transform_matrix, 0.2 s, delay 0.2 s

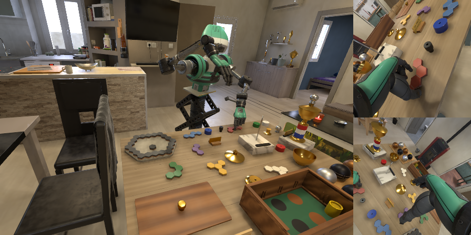R 465 -453 370, 0 0 -100, 100 0 0, 96, tips 15 -12 123, 21 106 124, 4 106 125, -13 107 122, -28 104 102. L 491 -211 26, 1 0 -100, -51 86 -1, 38, tips 15 -10 125, 15 -84 126, 6 -44 75, -10 -40 67, -21 -39 60. Base. Camera 956 -1246 551, -65 63 -41, 68 73 5
right matrix: 0.000 1.000 0.004 0.465 1.000 0.000 0.005 -0.453 0.005 0.004 -1.000 0.370; gripper: 0.096; thumb: 0.015 -0.012 0.123; index: 0.021 0.106 0.124; middle: 0.004 0.106 0.125; ring: -0.013 0.107 0.122; little: -0.028 0.104 0.102
left matrix: -0.862 -0.507 0.008 0.491 -0.507 0.862 -0.001 -0.211 -0.006 -0.005 -1.000 0.026; gripper: 0.038; thumb: 0.015 -0.010 0.125; index: 0.015 -0.084 0.126; middle: 0.006 -0.044 0.075; ring: -0.010 -0.040 0.067; little: -0.021 -0.039 0.060
base: 0.000 0.000 0.000

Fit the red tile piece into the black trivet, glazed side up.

left matrix: -0.862 -0.507 0.009 0.491 -0.508 0.862 -0.003 -0.211 -0.006 -0.007 -1.000 0.022; ring: -0.010 -0.040 0.066
